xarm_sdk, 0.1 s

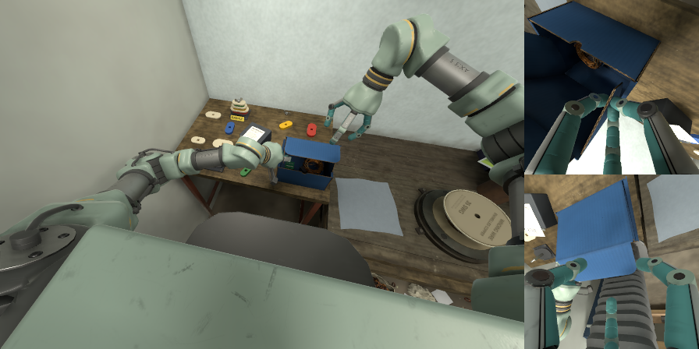R 529 -133 300, -15 21 -97, -78 -63 -2, 80, tips 0 -48 146, 42 24 146, -42 24 146. L 524 24 149, 60 -39 -70, -47 53 -70, 1, tips 0 6 146, 10 -6 147, -8 -1 146. Base. Camera 94 14 689, 52 11 -85, 21 -98 0
right.set_servo_cartesian([529.3, -133.4, 299.9, -178.9, 15.1, -50.7])
right.set_gripper_position(481)
right.move_thumb(0.0, -48.1, 146.2)
right.move_index(41.6, 23.9, 146.2)
right.move_middle(-42.1, 23.9, 146.3)
left.set_servo_cartesian([524.3, 23.6, 149.1, -134.7, 7.8, -131.0])
left.set_gripper_position(8)
left.move_thumb(0.0, 6.4, 145.9)
left.move_index(10.2, -5.5, 147.2)
left.move_middle(-7.7, -1.3, 145.7)
base.move(0.0, 0.0, 0.0)

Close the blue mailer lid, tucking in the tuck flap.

right.set_servo_cartesian([561.8, -96.1, 298.5, -184.8, 14.4, -39.2])
right.set_gripper_position(480)
right.move_thumb(0.0, -48.6, 146.0)
right.move_index(42.2, 24.4, 146.1)
right.move_middle(-42.2, 24.0, 146.4)
left.set_servo_cartesian([525.3, 24.0, 148.0, -134.8, 7.9, -131.3])
left.set_gripper_position(0)
left.move_thumb(0.0, -1.8, 141.0)
left.move_index(-4.9, 6.2, 136.8)
left.move_middle(7.2, -1.2, 138.7)
